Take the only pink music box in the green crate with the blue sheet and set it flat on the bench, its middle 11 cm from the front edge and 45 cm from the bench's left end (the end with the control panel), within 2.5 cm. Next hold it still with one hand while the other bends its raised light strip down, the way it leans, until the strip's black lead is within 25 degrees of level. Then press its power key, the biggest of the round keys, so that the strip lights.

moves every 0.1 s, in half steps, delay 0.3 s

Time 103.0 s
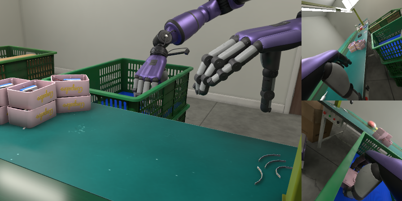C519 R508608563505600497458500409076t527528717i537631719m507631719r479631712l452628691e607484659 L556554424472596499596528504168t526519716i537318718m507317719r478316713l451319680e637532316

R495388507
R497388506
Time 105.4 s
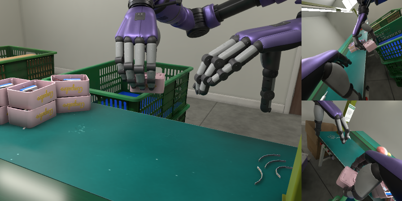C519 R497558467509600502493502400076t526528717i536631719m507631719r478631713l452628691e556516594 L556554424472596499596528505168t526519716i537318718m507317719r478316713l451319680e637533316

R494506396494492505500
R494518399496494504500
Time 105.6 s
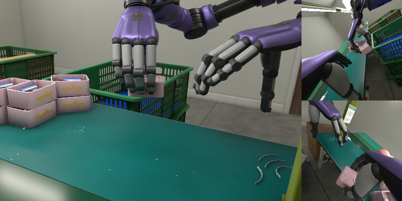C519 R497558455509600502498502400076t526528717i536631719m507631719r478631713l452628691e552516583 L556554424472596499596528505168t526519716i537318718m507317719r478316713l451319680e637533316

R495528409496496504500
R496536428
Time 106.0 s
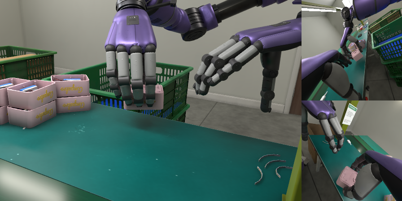C519 R495561433510599503505502400076t526528717i536631719m507631719r478631713l452628691e546516561 L556554424472596499596528505168t526519716i537318718m507317719r478316713l451319680e637533316

R500530473494502505500
R500516489
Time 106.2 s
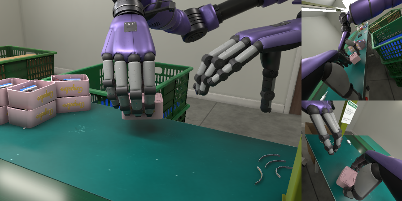C519 R494565427510599503505502400076t526528717i536631719m507631719r478631713l452628691e546516556 L556554424472596499596528505168t526519716i537318718m507317719r478316713l451319680e637533316

hold
hold
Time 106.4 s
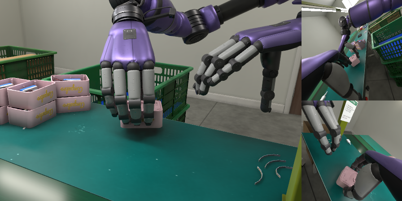C519 R494569423509600502505501400076t526528717i536631719m507631719r478631713l452628691e547518553 L556554424472596499596528504168t526519716i537318718m507317719r478316713l451319680e637533316

R503500503
hold
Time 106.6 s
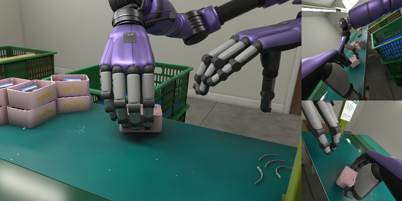C519 R494570423508600501504501400076t526528717i536631719m507631719r478631713l452628691e547518554 L556554424472596499596528504168t526519716i537318718m507317719r478316713l451319680e637533316

hold
R501498501
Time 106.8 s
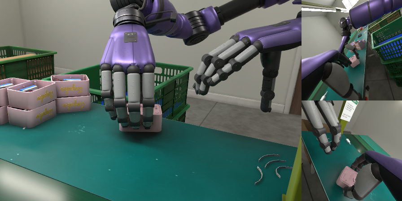C519 R494570423507600500504500400076t526528717i536631719m507631719r478631713l452628691e548519555 L556554424472596499596528504168t526519716i537318718m507317719r478316713l451319680e637532316

hold
hold
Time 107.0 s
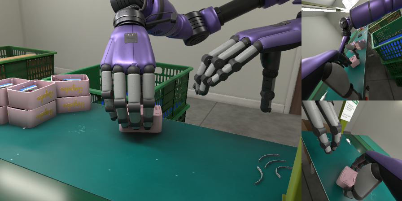C519 R494570423507600500504500400076t526528717i536631719m507631719r478631713l452628691e548519555 L556554424473596499596528504168t526519716i537318718m507317719r478316713l451319680e637533316

hold
hold
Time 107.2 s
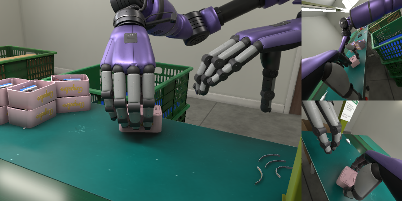C519 R494570423507600500504500400076t526528717i536631719m507631719r478631713l452628691e548519555 L556554424472596499596528504168t526519716i537318718m507317719r478316713l451319680e637533316

R503500500
R501504499
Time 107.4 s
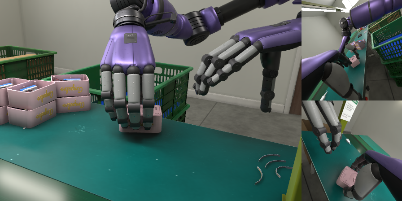C519 R494570423507600500504500400076t526528717i536631719m507631719r478631713l452628691e548519555 L556554424472596499596528504168t526519716i537318718m507317719r478316713l451319680e637533316

R503508497
R501508499
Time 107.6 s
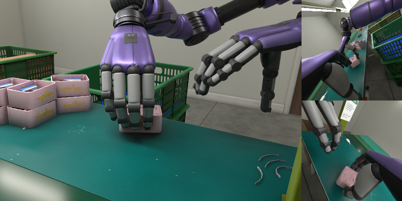C519 R494570423507600500504500400076t526528717i536631719m507631719r478631713l452628691e548519555 L556554424472596499596528504168t526519716i537318718m507317719r478316713l451319680e637533316

R503508500
R501508501
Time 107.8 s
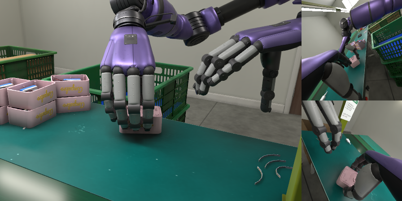C519 R494571422508600500504500400076t526528717i536631719m507631719r478631713l452628691e548520554 L556554424472596499596528504168t526519716i537318718m507317719r478316713l451319680e637533316

R504498502 L503498500
R503496500
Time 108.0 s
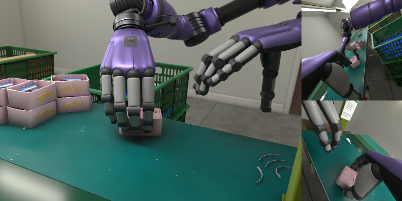C519 R494572422507600500504500400076t526528717i536631719m507631719r478631713l452628691e548520554 L556554425472596499596528504168t526519716i537318718m507317719r478316713l451319680e637533316

hold
hold
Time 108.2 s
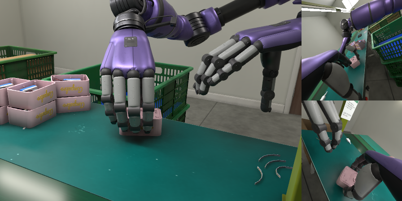C519 R494572422507600500504500400076t526528717i536631719m507631719r478631713l452628691e548520554 L556554424472596499596528504168t526519716i537318718m507317719r478316713l451319680e638532316

R501498501
hold
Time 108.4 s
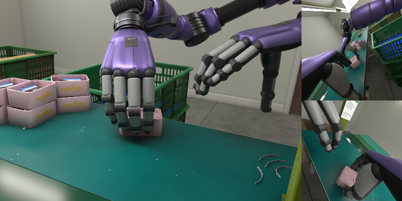C519 R494572422507600500504500400076t526528717i536631719m507631719r478631713l452628691e548520554 L556554424473596499596528504168t526519716i537318718m507317719r478316713l451319680e638533316

Rt500519498i500490499m501494499r500498500
Rt500507500i500496500m500498500r500499500
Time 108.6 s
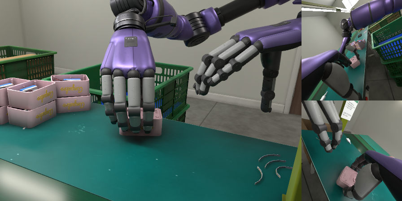C519 R494572422507600500504500400076t526528717i536631719m507631719r478631713l452628691e548520554 L556554424472596499596528504168t526519716i537318718m507317719r478316713l451319680e638533316

Rt500499500i500501500m500501500r500501500l500501500
Rt500498500i500502500m500502500r500502500l500502500
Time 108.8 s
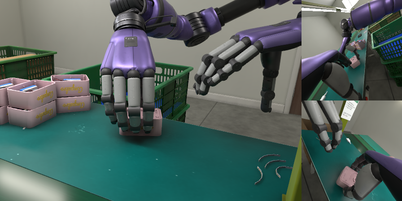C519 R494572422507600500504500400076t526528718i536631719m507631719r478631713l452628691e548520554 L556554424472596499596528504168t526519716i537318718m507317719r478316713l451319680e638533316

Rt500497500i500503500m500503500r500504500l500504500
Rt500496500i500504500m500504500r500504500l500505500
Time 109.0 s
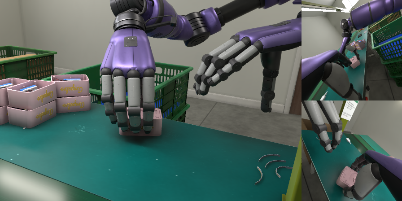C519 R494572422507600500504500400078t526527718i537632720m507632720r478632713l452628691e548520554 L556554424472596499596528504168t526519716i537318718m507317719r478316713l451319680e638533316

Rt500490500i500511500m500512500r500512500l500516500
Rt500492500i500511500m500512500r500512500l500519500
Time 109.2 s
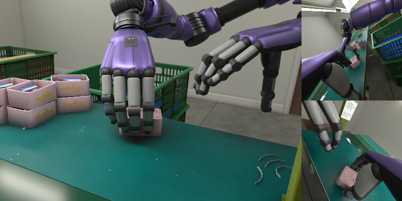C519 R494572422507600500504500400082t526526718i537633720m507633720r478633713l452630691e548520554 L556554424472596499596528504168t526519716i537318718m507317719r478316713l451319680e638533316

Rt500495500l500514500
Ri500503500
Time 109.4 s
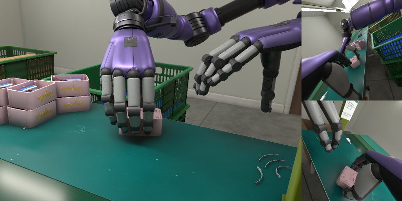C519 R494572422507600500504500400090t526522718i537638720m507638720r478638713l452636691e548520554 L556554424472596499596528504168t526519716i537318718m507317719r478316713l451319680e638533316

hold
Rt500501500
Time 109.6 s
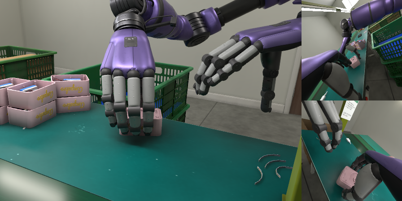C519 R494572422507600500504500400102t526517718i537645720m507646720r478646713l452650691e548520554 L556554424472596499596528504168t526519716i537318718m507317719r478316713l451319680e638533316

hold
hold
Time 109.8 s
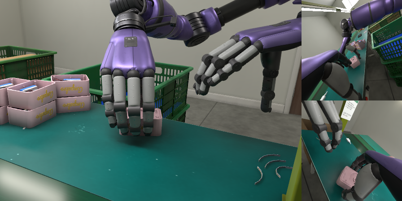C519 R494572422507600500504500400103t526517718i537645720m507646720r478647713l452650691e548520554 L556554424472596499596528504168t526519716i537318718m507317719r478316713l451319680e638533316

R500498500
R489498500
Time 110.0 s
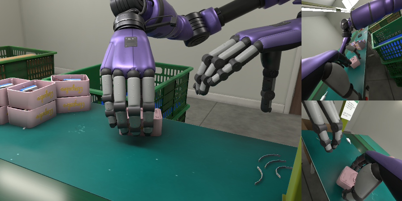C519 R494572422507600500504500400102t526518718i537645720m507646720r478647713l452650691e548520554 L556554424472596499596528504168t526519716i537318718m507317719r478316713l451319680e638533316

R476498500500500497500
R470500500500500494500
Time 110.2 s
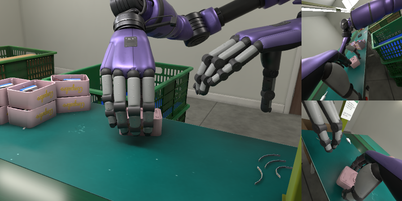C519 R494572422507600500504500400102t526518718i537645720m507646720r478647713l452650691e548520554 L556554424472596499596528504168t526519716i537318718m507317719r478316713l451319680e638533316

R473500500500500494500
R484498501
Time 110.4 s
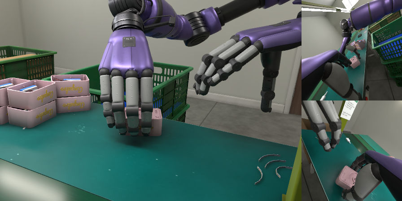C519 R491572422508600500504500400102t526518718i537645720m507646720r478647713l452650691e547519552 L556554424472596499596528504168t526519716i537318718m507317719r478316713l451319680e638533316

hold
hold
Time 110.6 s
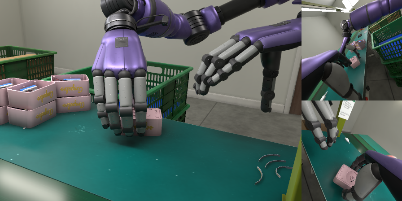C519 R488573422512599500505500400102t526518718i537645720m507647720r478647713l452650691e546517549 L556554424472596499596528505168t526519716i537318718m507317719r478316713l451319680e638533316

hold
hold
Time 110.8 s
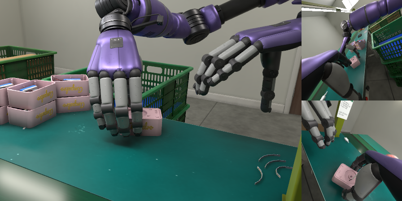C519 R488572422512599500505500400102t526518718i537645720m507647720r478647713l452650691e546517548 L556554424472596499596528504168t526519716i537318718m507317719r478316713l451319680e638533316

R501498501
hold
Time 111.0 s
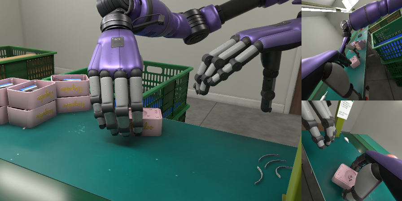C519 R488573422511599500504500400102t526518718i537645720m507647720r478647713l452650691e546517549 L556554424472596499596528504168t526519716i537318718m507317719r478316713l451319680e638533316

R501496501
hold
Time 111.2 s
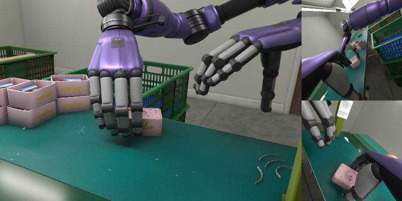C519 R487573422511599500504500400102t526518718i537645720m507647720r478647713l452650691e546517549 L556554424473596499596528504168t526519716i537318718m507317719r478316713l451319680e638533316

hold
hold
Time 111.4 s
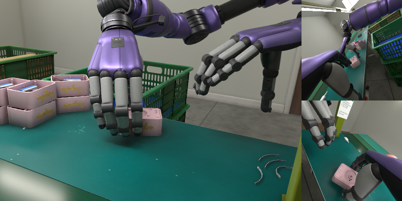C519 R487573422511599500504500400102t526518718i537645720m507647720r478647713l452650691e546517549 L556554424472596499596528504168t526519716i537318718m507317719r478316713l451319680e638533316

Lt506497501i500497499
Lt553464503i502483493m500487499r500496499
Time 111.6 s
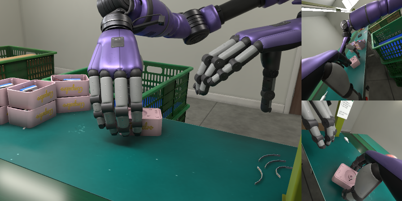C519 R487572422511599500504500400102t526518718i537645720m507647720r478647713l452650691e546517549 L556554424472596499596528504168t526519716i537318718m507317719r478316713l451319680e638533316

Lt596412483i505457477m500468494r498479493l496494496
Lt595365448i508447465m500442480r495464485l489483488
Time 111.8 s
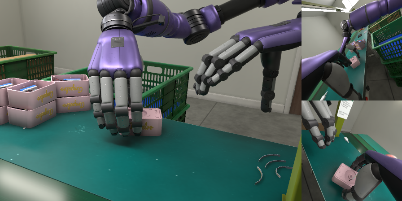C519 R487572422511599500504500400102t526518718i537645720m507647720r478647713l452650691e546517549 L556554424472596499596528504168t528518716i537317718m507317719r478316713l451319680e638533316

Lt533349420i507454464m501433464r493450471l483472477
Lt474384431i505473474m501454470r493454468l483468470
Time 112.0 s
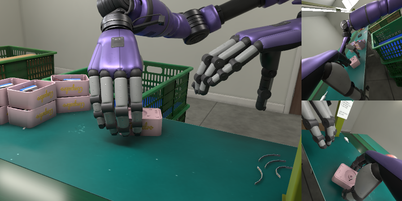C519 R487572422511599500504500400102t526518718i537645720m507647720r478647713l452650691e546517549 L556554424472596499596528505144t606461712i540288704m507293716r477302709l449318679e638533316

Li502486485m501477480r496471476l489480479
Lt480484492i502493492m500498498r499495495l496496495
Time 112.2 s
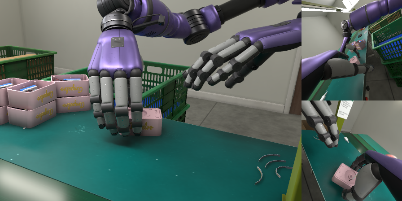C519 R487572422511599500504500400102t526518718i537645720m507647720r478647713l452650691e546517549 L556554424472596499596528505093t640381667i544266688m507256700r473278697l441306671e638533316

Lt497506510i503506505m500537526r501512511l498498498
Lt491520523i504520517m500635533r505586537l503534523
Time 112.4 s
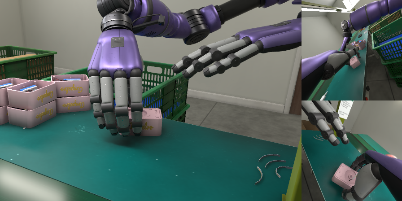C519 R487572422511599500504500400102t526518718i537645720m507647720r478647713l452650691e546517549 L556554424472596499596528505051t606324633i546257679m508236683r470251676l432288654e638533316

Lt475529528i504540527m501685466r510663497l517607520
Lt459531520i504530519m502643401r511659426l529642466
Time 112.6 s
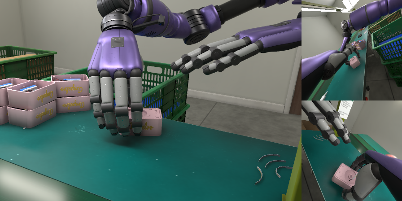C519 R487573422511599500504500400102t526518718i537645720m507647720r478647713l452650691e546517549 L556554424472596499596528505046t602324635i547259682m508244690r470256680l432291657e638533316

Lt467519510i502521511m501557403r509587397l524601418
Lt481511502i500512505r503520434l515534423
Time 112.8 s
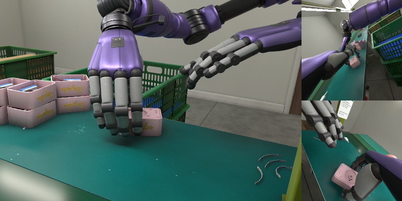C519 R487572422511599500504500400102t526518718i537645720m507647720r478647713l452650691e546517549 L556554424474596499596526504000t590340656i549281700m508373711r473346711l438334682e637532316

Lt495505501m500499489r500501480l504500467
Lt500505503i499505501r500500491l501499491
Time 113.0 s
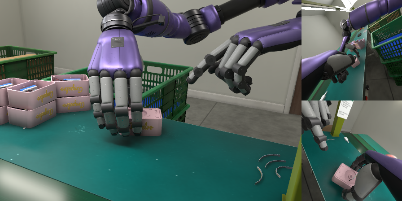C519 R487573422511599500504500400102t526518718i537645720m507647720r478647713l452650691e546517549 L556554424474596499596527505000t562357664i551299710m509431623r483435628l458435631e637532316

Rt500507500i500493500m500492500r500493500l500492500 L493502501t501503502l500499497
Rt500512500i500488500m500488500r500488500l500488500 L476508500t500502500r500499496
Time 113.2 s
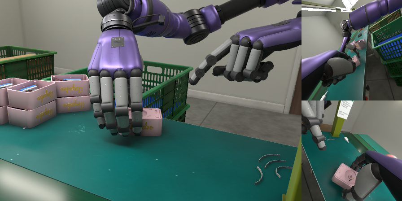C519 R487572422511599500504500400102t526518718i537645720m507647720r478647713l452650691e546517549 L556554424473596499596527505000t557361665i551306712m509430614r483436609l462435598e637532316

Rt500512500i500488500m500487500r500488500l500488500 L456516500r500499498
Rt500510500i500488500m500488500r500488500l500489500 L445522499
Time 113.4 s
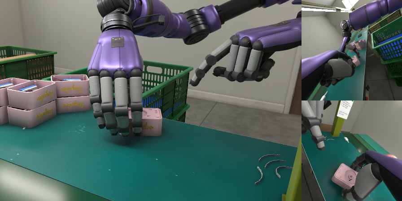C519 R487572422511599500504500400100t526519718i537644720m507645720r478646713l452648691e546517549 L555554424472596499596528504000t558363667i550308712m509430612r483435604l462435596e637532316

Rt500497500i500494500m500494500r500495500l500495500 L438522497r500500499e500494494
Rt500500499i500499499m500499499r500495500l500496500 L435522497e499492493
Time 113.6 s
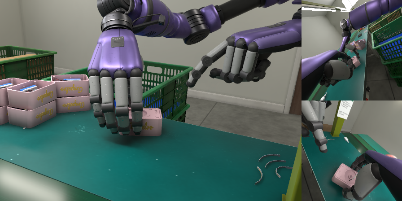C519 R487572422511599500504500400081t526528718i537635720m507635720r478636713l452639691e546517549 L551556424473596498596527504000t557363666i550308712m509430612r483434603l461434595e637532316

Rt500507499i500498499 L435522497501502504500e499496496
Rt501515498i500497499m500500499 L435524497e500502500
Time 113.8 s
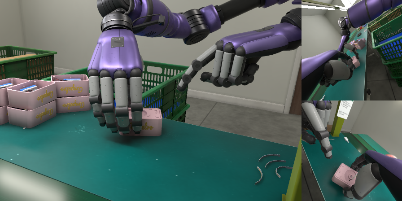C519 R487572422511599500504500400079t526527718i537632720m507632720r478630713l452633691e546517549 L544559424474597498596526504000t557364665i550308712m509430612r483434603l461434595e636532317

Rt501514499i500495500 L438520497e500502500
R501496499t501514498i500493499m500495499r500498500l500498500 L446518498e501504501
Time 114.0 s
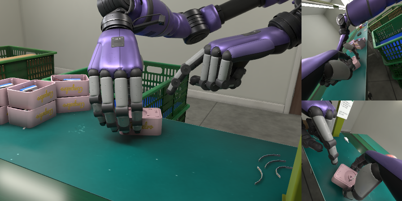C519 R487573422511599500504500400079t526527717i537632719m507633719r478629713l452632691e546517549 L535563424475597498597525503000t557364665i550308712m509430612r483434603l461434595e634530318

Rt501513499i500491499m500494499 L458518498e504506502
Rm500493499r500498500l500498500 L468520497
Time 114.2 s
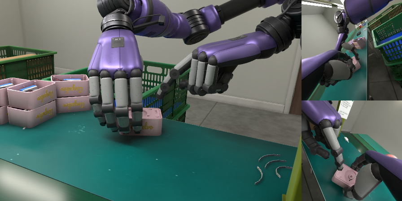C519 R487573422511599500504500400078t526529717i537633719m507633719r478628713l452632691e546517549 L529565423475597498597525503000t557364665i550308712m509430612r483434603l461434595e633530319

L478518496503500506500
L487514498
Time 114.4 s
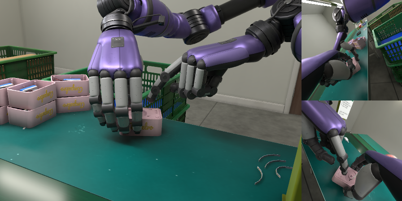C519 R487573422511599500504500400077t527530717i537633719m507633719r478627713l451631691e546517549 L524568423475597498597525503000t557364665i550308712m509430612r483434603l461434595e632530320

L489508497
L487502498
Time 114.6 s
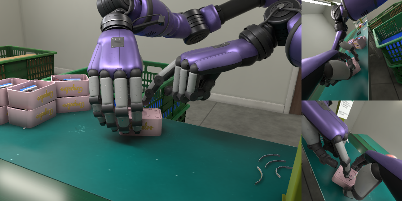C519 R487573422511599500504500400077t527529717i537632719m507632719r478626713l451630691e546517549 L521570423474597498597526503000t557364665i550308712m509430612r483434603l461434595e633530320

L485500498
L485500498
